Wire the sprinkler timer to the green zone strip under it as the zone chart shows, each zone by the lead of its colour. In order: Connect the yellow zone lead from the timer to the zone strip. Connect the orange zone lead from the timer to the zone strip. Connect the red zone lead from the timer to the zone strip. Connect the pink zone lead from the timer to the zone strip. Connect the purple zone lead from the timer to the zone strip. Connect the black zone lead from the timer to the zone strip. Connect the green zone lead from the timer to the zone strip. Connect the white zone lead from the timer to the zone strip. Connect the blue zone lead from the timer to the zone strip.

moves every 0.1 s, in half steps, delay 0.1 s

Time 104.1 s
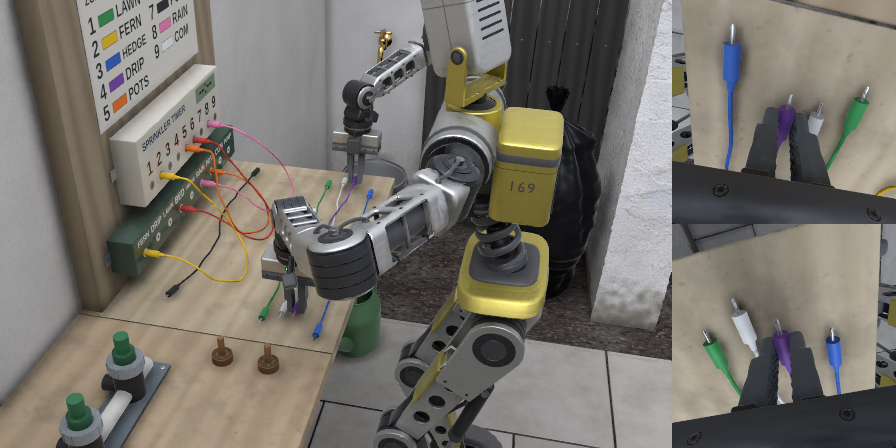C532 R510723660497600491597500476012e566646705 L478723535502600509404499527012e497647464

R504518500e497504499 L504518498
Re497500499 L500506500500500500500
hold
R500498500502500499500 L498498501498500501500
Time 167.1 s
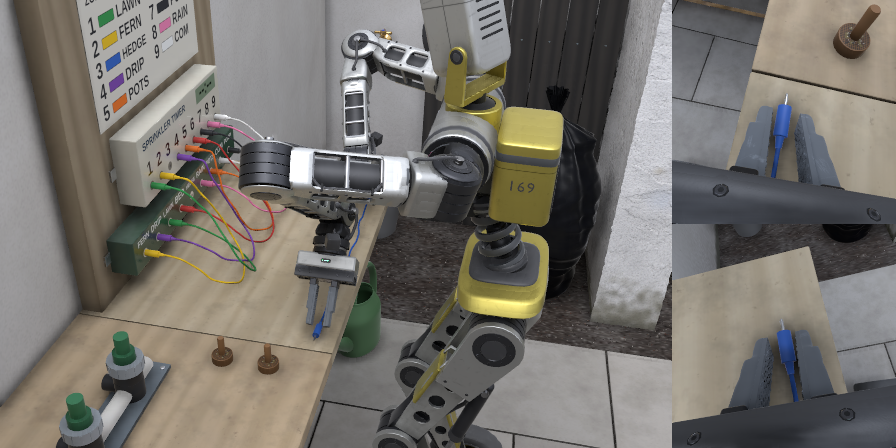C532 R517724651517571568597500476021e512646674 L488724524484571431403500523021e469638514

R500504500
L500500500500500500500
R500500500500500500479 L500500500500500500479
hold
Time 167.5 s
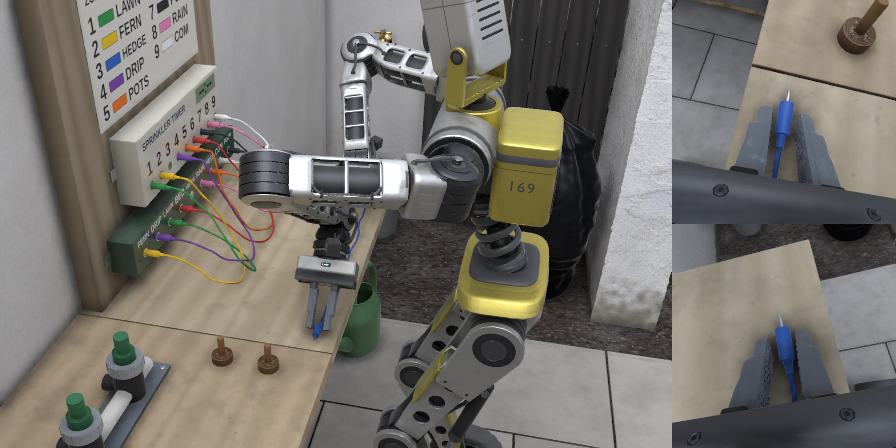C532 R517726651517571568597500476021e512647674 L488725524484571431403500523021e469641514

hold
hold
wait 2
R492470490501492502500 L491470512501510502500
R485438481501482506500 L480440527500518504500
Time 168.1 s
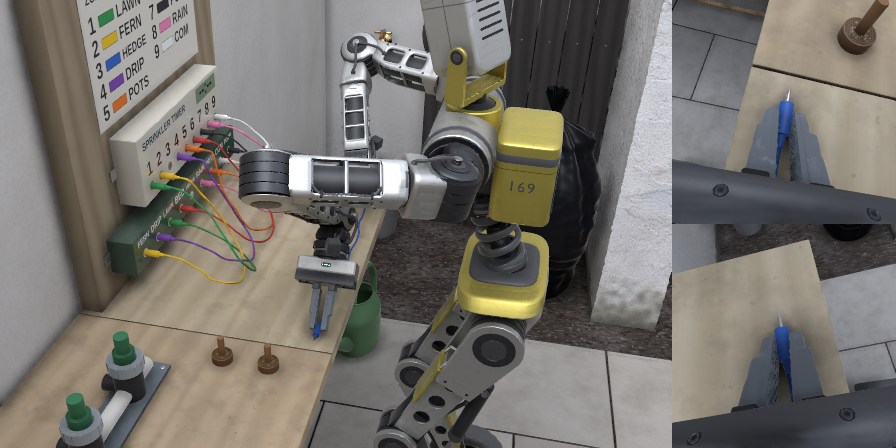C532 R517725651517571568597500476011e512647674 L488726524484571431403500523011e469641514

R476424472501474511500e490422465 L474428537502526508500
R467424468501468511500e491412450 L471432543502532508500
R461430467501466511500e499412453 L468438545503534510500
R459436467501466511500e507424462 L469442547505534509500
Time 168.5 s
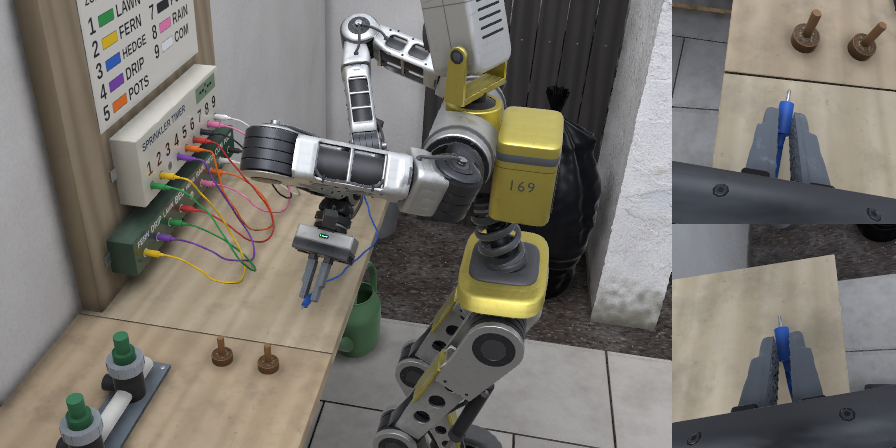C532 R512710645499571570600507495011e511633668 L482711532468571437409495541011e471630516

R456440469500464512500e514440476 L469448547505536509500
R453444469498464513500 L466452546505536509500
R451448470498464513500 L466454546507534508500
R451450470497466511500 L468456545507534505500
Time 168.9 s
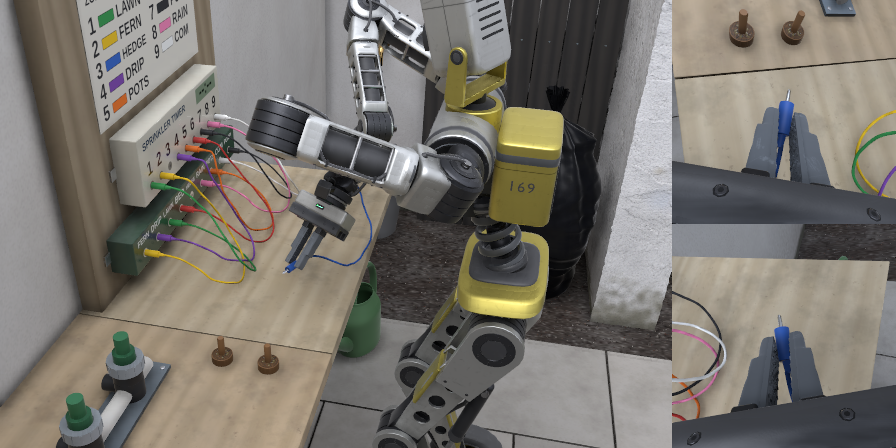C532 R503697638474570566596515521011e513619662 L475700542448570451424488563011e474620518

R451452470495466512500 L469460547507534505500
R449454469495464512500 L467460548508534507500
R444454469495464512500 L467462548508534507500
R443456470494464510500 L466464546507534505500
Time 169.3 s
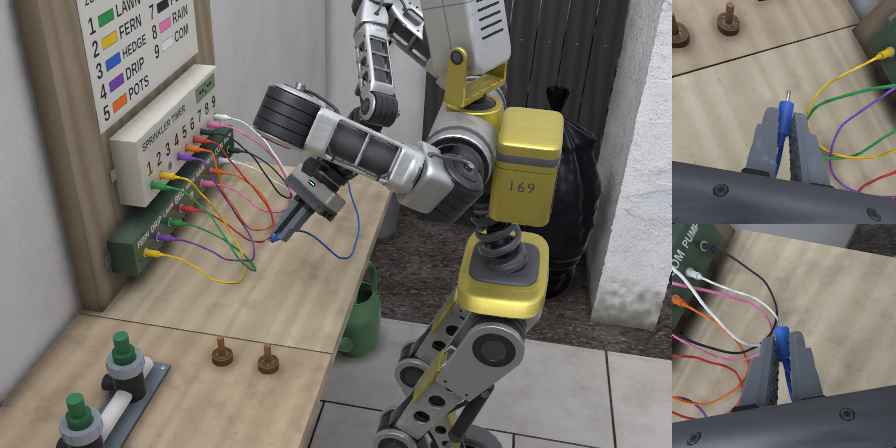C532 R492686632452569554586524545011e519612664 L468690552435570470443480580011e478614513

R441458471491464509500 L466464546507534505500
R438458470491464509500 L465464549509532504500e516488466
R434460470491466509500e519514540 L465466549509532504500
R430462472491466509500e517518536 L462468548508534502500
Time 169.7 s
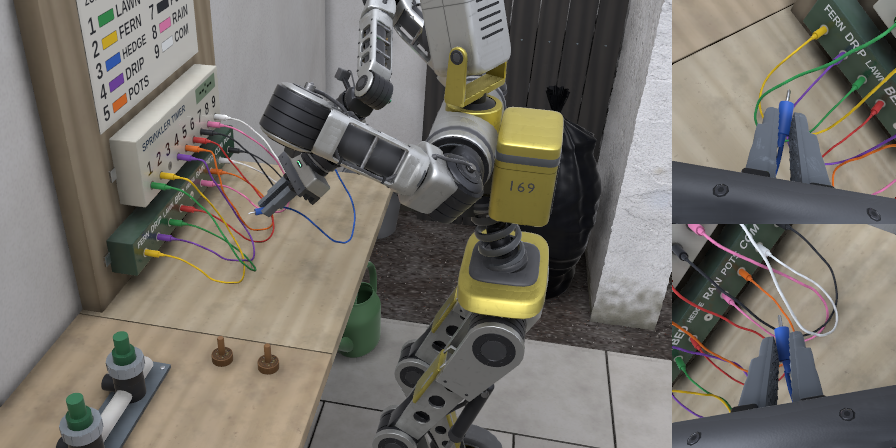C532 R478677625435567535568533565011e525610671 L461682563427568492466474590011e481611506

R425466475490464508500 L461470549510534501500
R419466476489464508500 L461468549510534501500
R410468481488464507500 L458470548510534501500
R401472486489466506500 L454474546510534501500
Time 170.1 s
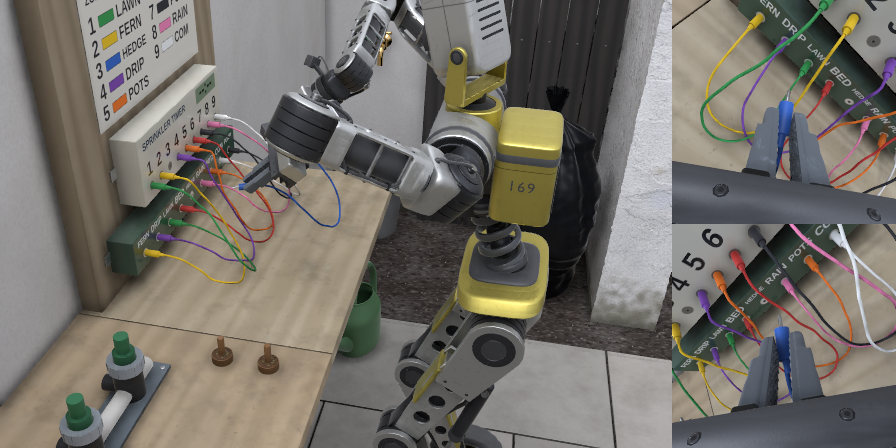C532 R462669619425565511547542578011e528615678 L452675573427567516490467594011e484613498

R396480493491470505500 L451476540511534499500
R397494499490474503500e481526499 L448478535509532500500e503516476
R409522504492480502500 L441484530507526501500e498512488
R427550508494486501500 L438490525506520499500
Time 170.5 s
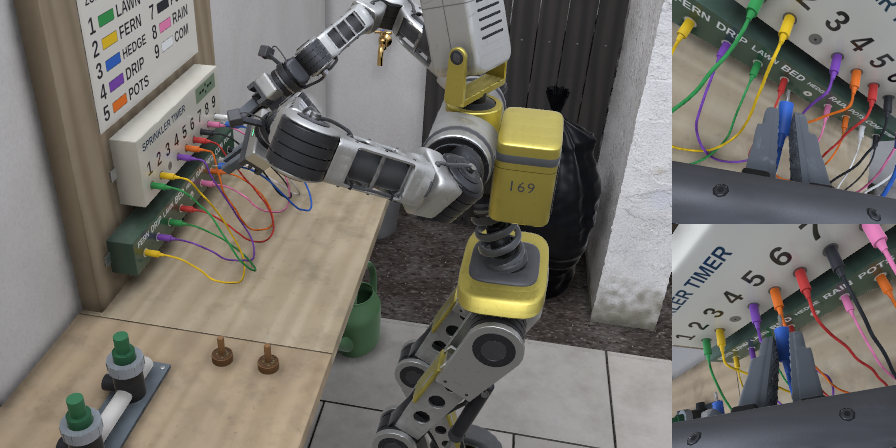C532 R440664617422562489527549583011e526621680 L442670583434565538513460591011e484617492

R457574505498492501500 L447496520504512498500
R487590500 L462498518
R500594491 L475498521
R499594485497500499500 L479502525
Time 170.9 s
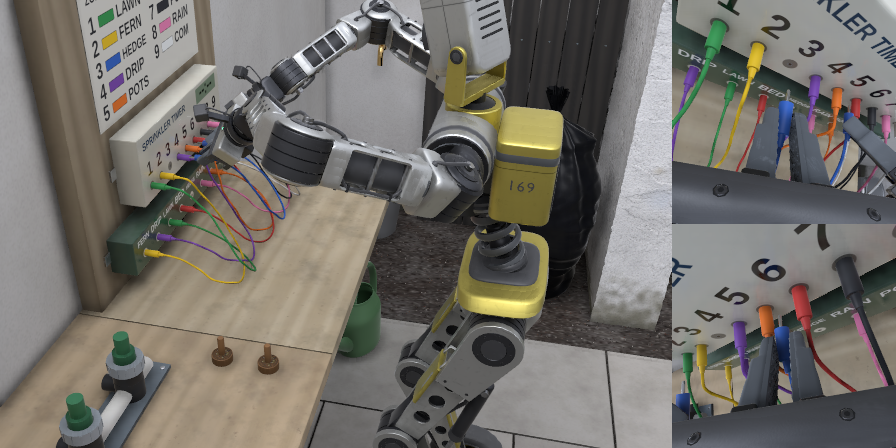C532 R429678619423561482520550584011e520630680 L430669587439564546522458588011e482619494

R497606481 L478516523
R494594481 L479530520
R499576485 L483538511
R501556493e491530491 L489540506
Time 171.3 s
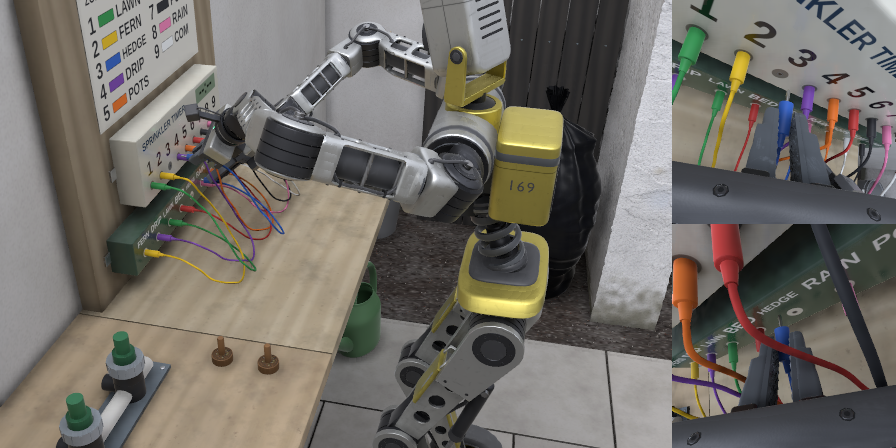C532 R428699615423561482521551583011e515644678 L426672592439564546522458588011e478620499

R501530497e494514494 L495526503e495508507
hold
hold
hold
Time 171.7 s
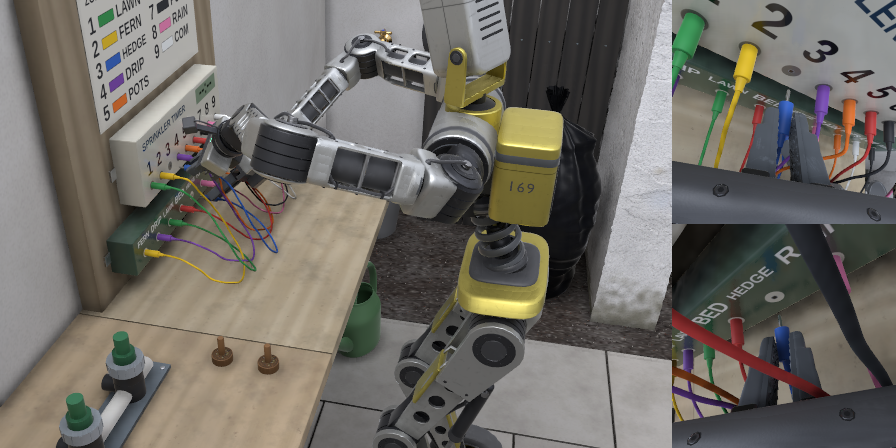C532 R428706614423561482521551583011e514648676 L424677593438564546522458588011e477623501

hold
hold
hold
hold
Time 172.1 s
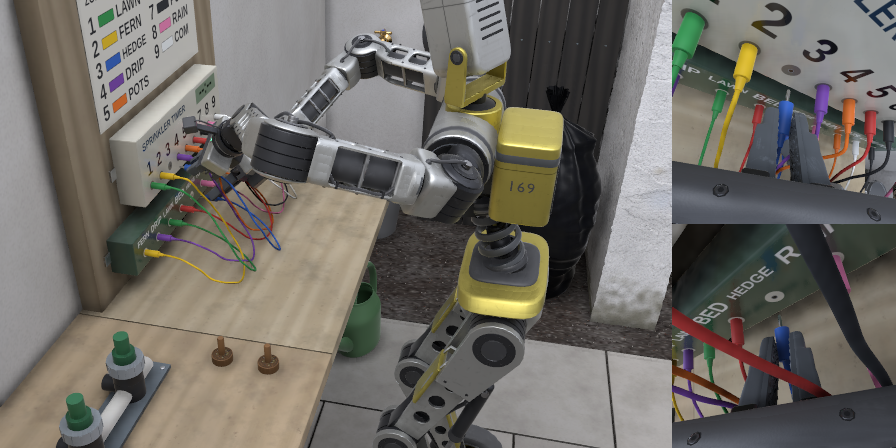C532 R428706614423561482521551583011e514648676 L424677593439564546522458588011e477623501

hold
R492500502 L491500500
R486498503501498502500 L482500501
R482498505 L479500503
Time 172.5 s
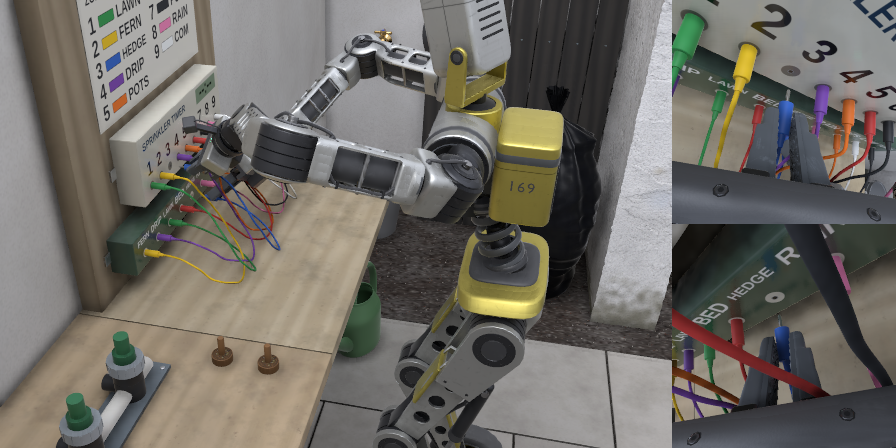C532 R428706614423561482521551583011e514648676 L423677593438564546522458588011e477623501

R482500505 L481500503
R484500504 L484500504
R486500503 L486500503
R487500505 L486498503
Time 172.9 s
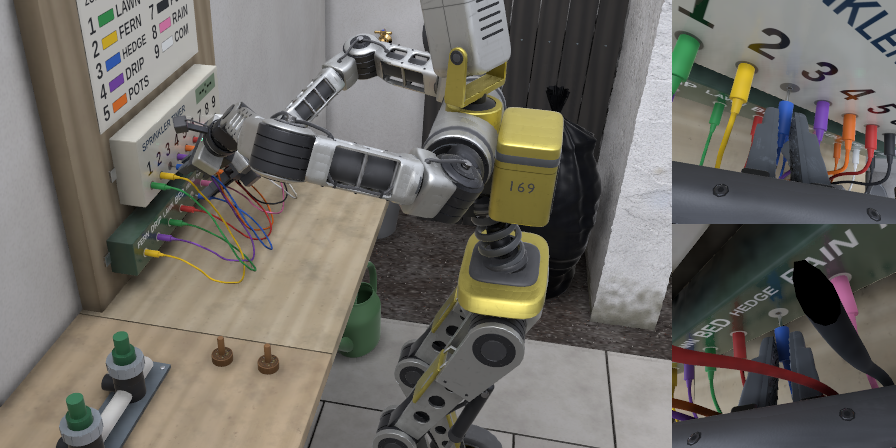C532 R424706615423560481520551584011e513648675 L419677594439564546522458588011e476623503

R487500505 L486500503
hold
hold
hold
